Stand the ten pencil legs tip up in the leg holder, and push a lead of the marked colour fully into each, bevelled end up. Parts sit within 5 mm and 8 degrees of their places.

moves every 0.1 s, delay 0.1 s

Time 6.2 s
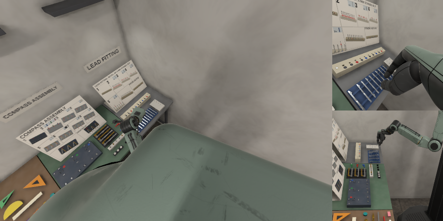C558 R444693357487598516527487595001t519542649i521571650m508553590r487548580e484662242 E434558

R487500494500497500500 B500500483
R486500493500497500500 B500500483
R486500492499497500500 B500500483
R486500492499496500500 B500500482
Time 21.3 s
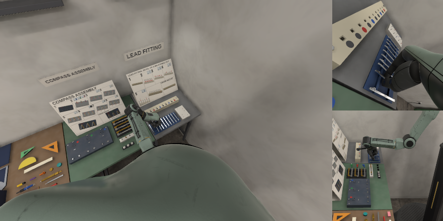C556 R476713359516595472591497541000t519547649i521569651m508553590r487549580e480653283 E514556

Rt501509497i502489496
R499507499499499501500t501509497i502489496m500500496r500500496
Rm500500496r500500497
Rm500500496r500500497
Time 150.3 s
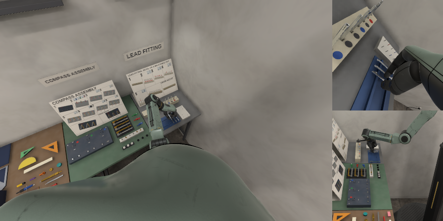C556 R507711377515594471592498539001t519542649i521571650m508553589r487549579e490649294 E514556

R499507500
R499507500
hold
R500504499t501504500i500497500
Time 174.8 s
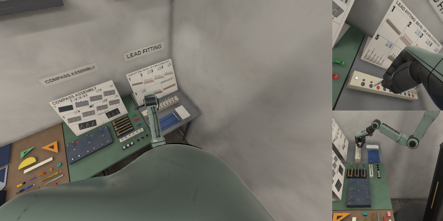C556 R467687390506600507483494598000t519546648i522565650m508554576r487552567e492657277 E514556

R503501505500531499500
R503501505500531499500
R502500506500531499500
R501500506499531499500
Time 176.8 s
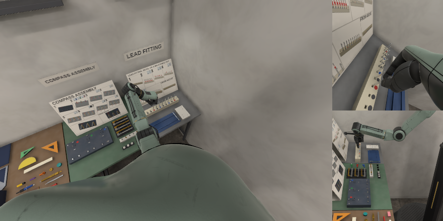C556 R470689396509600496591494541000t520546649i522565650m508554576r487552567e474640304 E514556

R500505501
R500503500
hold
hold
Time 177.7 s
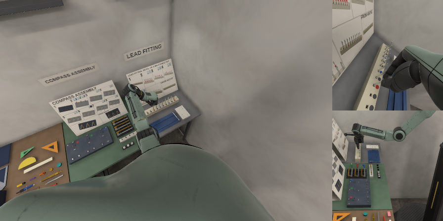C556 R470692396509600496591494541000t520546649i522565650m508554576r487552567e474640303 E514556

R501506498507500504500
R502503497513500508500
R503502496520500512500
R503502495524500514500
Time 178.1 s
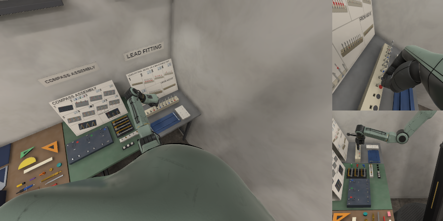C556 R470694396500599510591496540000t520546649i522565650m508554576r487552567e477645297 E514556

R503503495525500515500
R503505495526500516500
R502506496522500513500t501509496i501493497
R501506498515500509500t501509497i501493498
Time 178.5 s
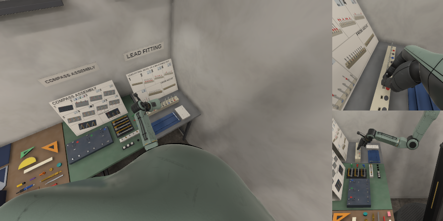C556 R471695395479587545592502540000t521549648i522562649m508554576r487552567e487656277 E514556

R500509500508500504500
R500513500t501507498i501493498
R499509500t501503499i501497499
Rt500500499i500499499
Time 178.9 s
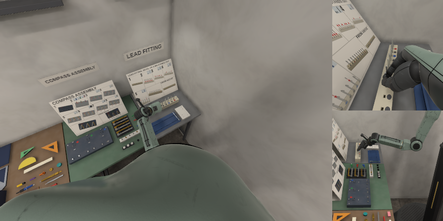C556 R470699396474580554591502540000t520549648i522564650m508554576r487552567e490659270 E514556

Ri500499499
Rt501500499i500499499
Ri500500499
Rt501500500i500501499
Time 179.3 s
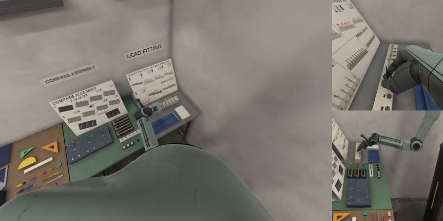C556 R470699396474580554592502540000t520545648i522566650m508554576r487552567e490659270 E514556

hold
hold
hold
R504500495
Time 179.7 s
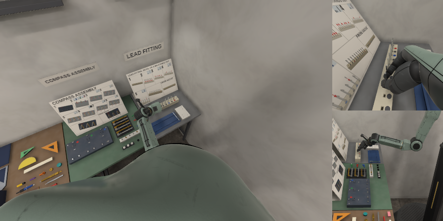C556 R470699396474580554592502540000t520545648i522567649m508554576r487552567e490659270 E514556

R509499489t501500499
R519500484499499500500
R530502483497499500500t500499500i500502500m500499503r500499504
R541505486495499499500t499498501i500503501m500500505r500498506
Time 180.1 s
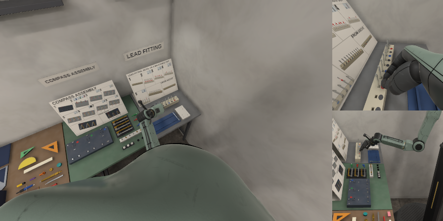C556 R477699390474581552591503541000t521545647i522566649m508554576r487552567e493660265 E514556

R546507489494498498500t499498501m500497507r500499506
R548507491493498498500t499498501i499502501m500499508r500499507
R548507490493498498500m500501505r500499506
R548506490494498497500m500502504r500499505
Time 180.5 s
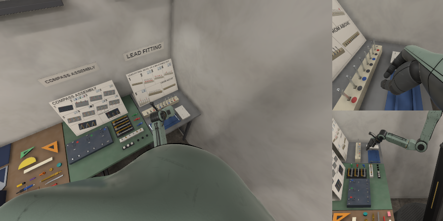C556 R497702385474586543590505543000t520542649i521570650m508551585r487549576e498661259 E514556

R548507490494498497500m500500503
R542509491494498498500m500500502
R534512493495499498500m500500502
R520514496
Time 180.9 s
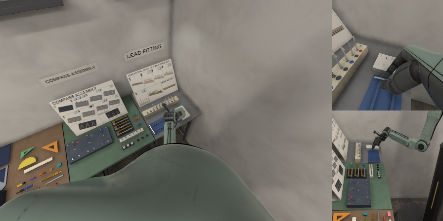C556 R516706381475590535588507546000t520542649i521570650m508553589r487549579e501661258 E514556

R508514498
R502508499
hold
hold
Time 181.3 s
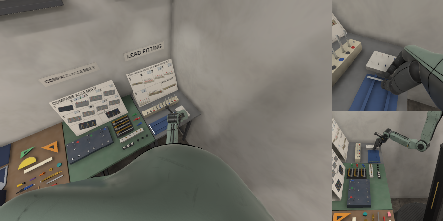C556 R520711380476591533589506546000t520542649i521570650m508553590r487549579e501661257 E514556

hold
R499504500
R499508500
R500510500
R500509500
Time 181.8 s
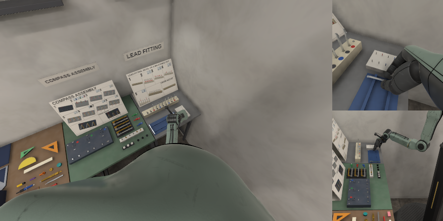C556 R520712380476591533589506546000t520542649i521570650m508553590r487549579e501661257 E514556

hold
hold
Rt499502500i500498500
Rt499505500i500495500
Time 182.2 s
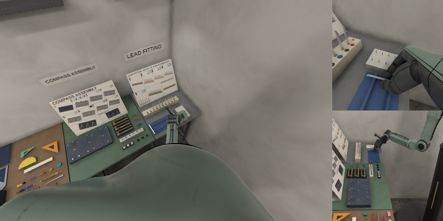C556 R520714380476591534589506546000t520542649i521570650m508553590r487549579e501661258 E514556

Rt500506500i501494500
R500504500t499507499i500499499
Rt499504499i501495499
Rt499506497i501491497m500500498r500500499
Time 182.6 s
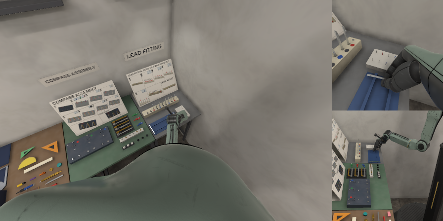C556 R520714380476591534589506546000t521545649i521569651m508553590r487549579e501661258 E514556

Rt500510496i502487496m500499496r500500496
Rt500510496i502487495
Rt500509497m500500496r500500496
R499502499m500500496r500500497
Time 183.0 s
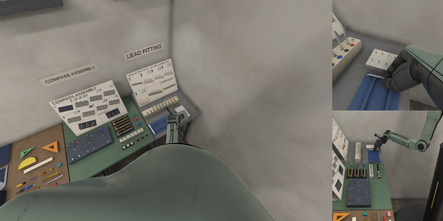C556 R520714380476591534589506546000t521548648i522568651m508552586r487549576e501661257 E514556

R499496499m500500496r500500497
R498489499499498499500t499508498m500500496r500501497
R494484499501493497500
R489482499502487494500t500506498i501492498m500500496r500501497
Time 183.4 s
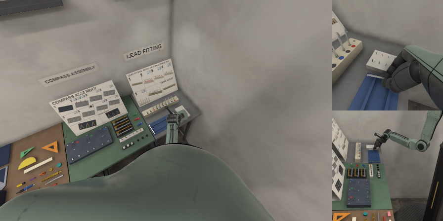C556 R519711380477592533588505548000t520547648i522567650m508552580r487550572e501661257 E514556

R484483499503480491500t501505498i501493498m500501497
R479484500505474489500t501504499i501495499m500501499r500501499
R477486499505472488500t501505498i501494498m500501501
R477485499505472488500t501507498i501493498
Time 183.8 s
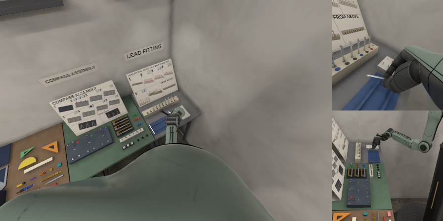C556 R512704379480593531567490574000t520547648i522567651m508553578r487551569e501662252 E514556

R478486499506472489500t501508498i501492498m500500499r500500499
R479487499506472489500t501509497i501491497
R481489498506474490500t501510497i502489496m500500498r500501498
R483491499506476492500
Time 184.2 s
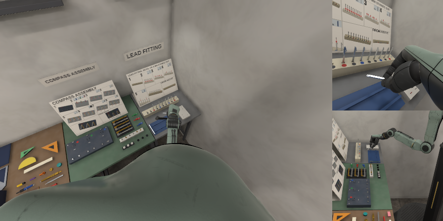C556 R502698379485594531528474593000t520547648i522566651m508553577r487551569e500662247 E514556

R484493498506476494500
R484494498506476494500
R485494498507477494500
R485495498507476495500
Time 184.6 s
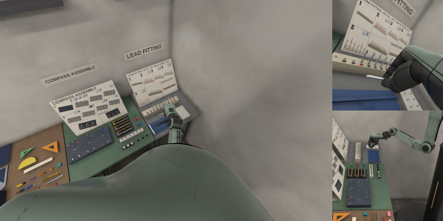C556 R495695378484593534490465593000t520547648i522566650m508554576r487552567e500662246 E514556

R485495498507475495500
R484495498507474494500
R483495498508472493500
R482495498510471493500
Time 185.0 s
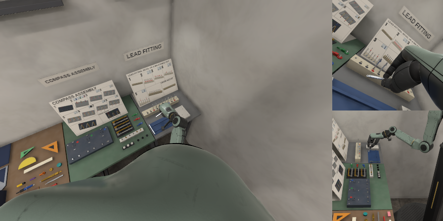C556 R488692377480591537453458578000t520547648i522566650m508554576r487552567e501662250 E514556

R482496497512472493500
R483498496515473492500t502510497i501491497
R483500494517474492500
R483500494519475492500
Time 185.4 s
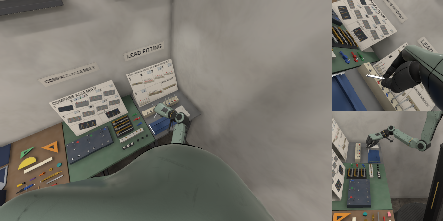C556 R480691376474585546422454541000t520547648i522566650m508554576r487552567e503662256 E514556

R484501495520476492500
R485502495520476493500
R485502495520476493500
R485503498521478493500
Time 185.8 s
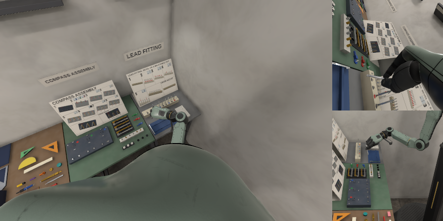C556 R472690374465572560409459496000t520547648i522566650m508554576r487552567e504661260 E514556

R482503507523479493500
R480503517524482493500
R479503527524487495500
R481504529520491497500
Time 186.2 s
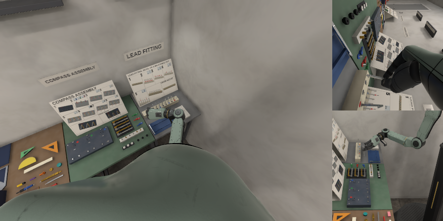C556 R464691379452552571412477458000t520547648i522566650m508554576r487552567e504659269 E514556

R487505521513495499500t502511497
R493505511506498499500
R498503503
R500500500500500500500t502508497i501492497m500501499
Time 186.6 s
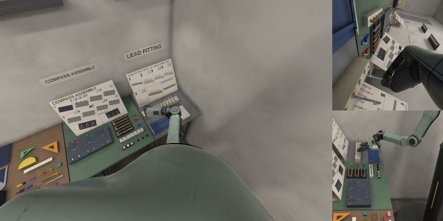C556 R458693387448541575415487449000t521548649i522566651m508554576r487552567e504657277 E514556

Rt502505498i501495498
Rt501504499i501495499m500500501r500499502
R500501501m500499503r500499503
Rm500499504
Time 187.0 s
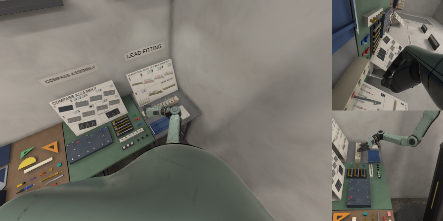C556 R458693387448541575415487449000t521547649i522567651m508554576r487551569e504657278 E514556

R499502500r500499502
R499504500
R500506500
R500506500
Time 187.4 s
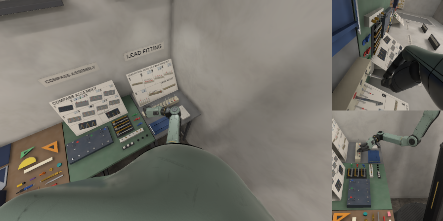C556 R458694387448541575415487449000t521547649i522567651m508553580r487550571e504657278 E514556

R500506500t501506498m500500501
Rt501505498
hold
hold
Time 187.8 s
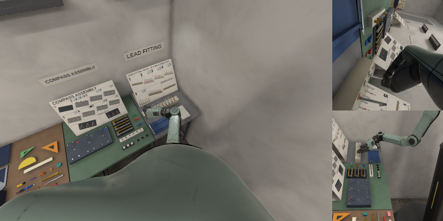C556 R458696387448541575415486449000t521547649i522567651m508553581r487550571e504656279 E514556

R502497499
R503494499
R502496499
hold
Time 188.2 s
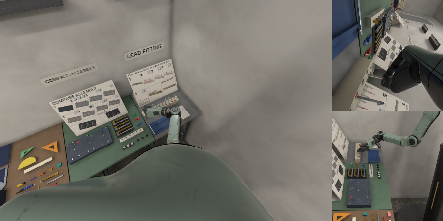C556 R459694387448541575415487449000t521547648i522567651m508553581r487550571e504657278 E514556

R500500500
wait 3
R499500500
R499502500
R499505500
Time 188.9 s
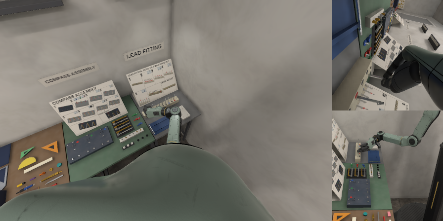C556 R459694387448541575415487449000t521547648i522567651m508553581r487550571e504657278 E514556

R500506500
R500505500
hold
hold
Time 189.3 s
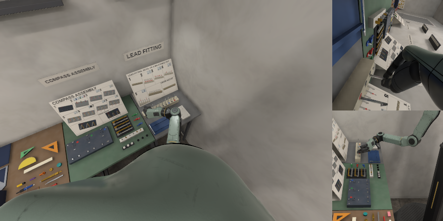C556 R458697387448541575415487449000t521547648i522567651m508553581r487550571e504656278 E514556

R500500500
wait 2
R500500501
R499501501
R499503501
R499507500
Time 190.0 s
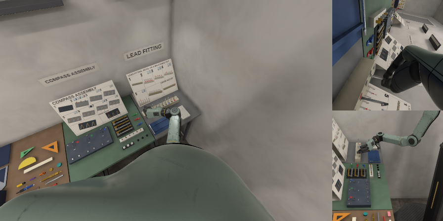C556 R458697388448541575415487449000t521547648i522567651m508553581r487550571e504656279 E514556

R499511500
R499514500
R499512501
R499509501t501504499i500496499
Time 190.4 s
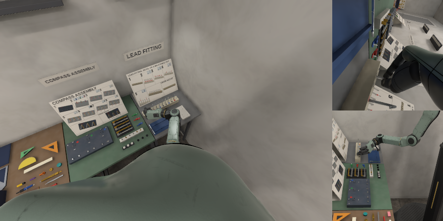C556 R458702388448541575415487449000t521547648i522567651m508553581r487550571e504656280 E514556

Rt500501500i500499500
Rt500499500i501500500
Ri500501500
Rt501499500
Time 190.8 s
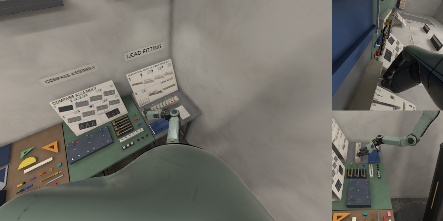C556 R458704388448541575415487449000t520546649i522568651m508553581r487550571e504656281 E514556

Rt501499500i500501500
R500500500t501497500i500503500
Rt500497500
Rt499498500i499503499m500499503r500499503
Ri500501499m500498504r500499505
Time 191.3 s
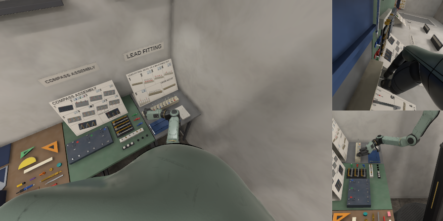C556 R458704388448541575415487449000t521543649i522571651m508553581r487550571e504656281 E514556

Ri500500499m500500506r500499506
Rm499500505r500500505
Rt499499500r500500503
Rm500500502
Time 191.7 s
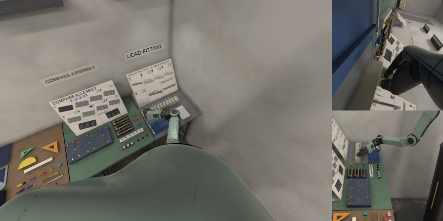C556 R458704388448541575415487449000t520543649i522571650m508552587r487549578e504656281 E514556

hold
Rr500500501
R500498500497500498500
R500495500493500496500
R500492501490500494500i500499500
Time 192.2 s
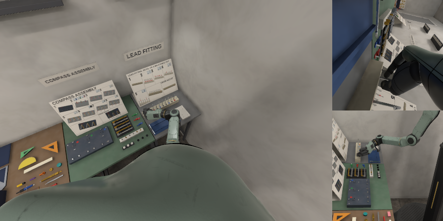C556 R458704388449543574415487449001t520542649i522571650m508552589r487549580e504656281 E514556

R499491501488500492500
R499490501486500491500
R499491501484500491500
R498493503480500488500
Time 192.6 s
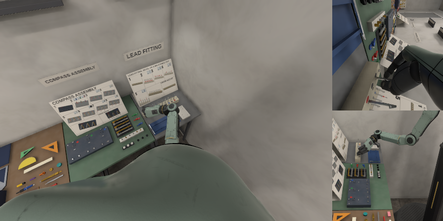C556 R458701388455561565414487451001t519542649i522570650m508552589r487549580e503655284 E514556

R497494505476500486500
R497495506474500485500
R496496506474499485500
R497497505476499486500
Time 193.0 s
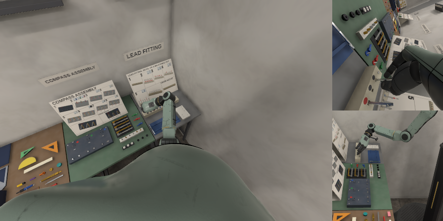C556 R457699388470587540411489456001t519542649i522570650m508552589r487549580e500648298 E514556

R497497505479500487500
R498497503484500489500
R499498502489500493500
R499499501494500496500
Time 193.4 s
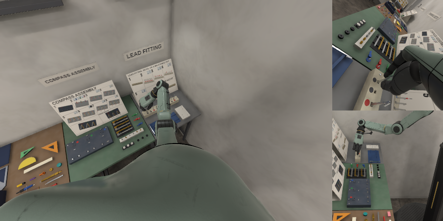C556 R457699389488599510410493458001t519542649i522570650m508552589r487549580e496634316 E514556

hold
hold
hold
hold
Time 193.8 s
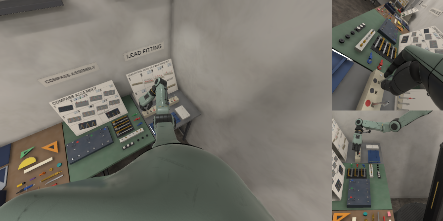C556 R457698389491600505409494458001t519542649i522570650m508552589r487549580e494630319 E514556

Rt500504500i500497500
Ri500496500
Rt500505500i500496500
Rt500504500i501496500
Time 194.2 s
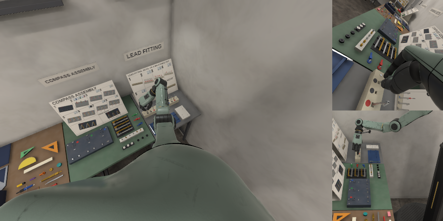C556 R457699389491599505409494458000t520545649i522567650m508552589r487549580e494630319 E514556

Rt500501500i500499500
Rt501504498i501495498m500500499r500500498
Rt501508497i501491497m500500496r500500496
Rt501510497i502491497
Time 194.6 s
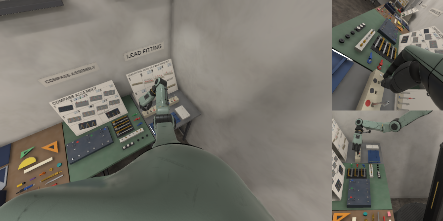C556 R457698389491599505409494458000t520546649i522566650m508552588r487549579e494630319 E514556

Ri502491497m500500496r500500496
Rm500500496r500500497
Rm500500496r500500497
Rm500500496r500501497
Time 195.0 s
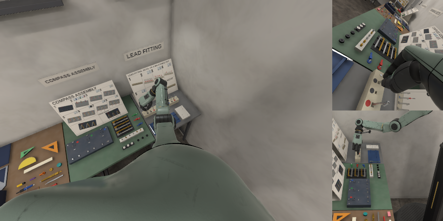C556 R457699389491599505409494458000t520547648i523566650m508552583r487549574e494630319 E514556

hold
R500497500m500500496r500501497
R500494500
R500490500m500501497r500501497
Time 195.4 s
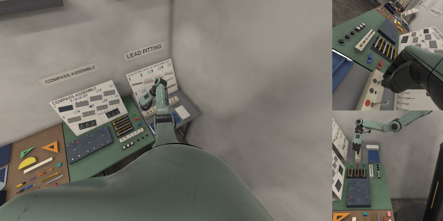C556 R457698389491599505409494458000t520547648i523565650m508553578r487550570e494630319 E514556

R500486499
R500486500
R500490500
R500494500
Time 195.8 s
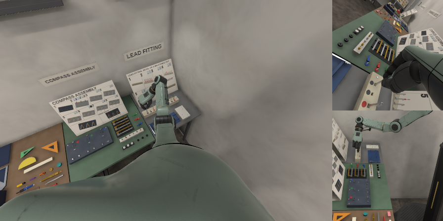C556 R457692389491599505409494458000t520547648i523565650m508554576r487551568e495631318 E514556

hold
hold
R500493500
R500487500499501500500
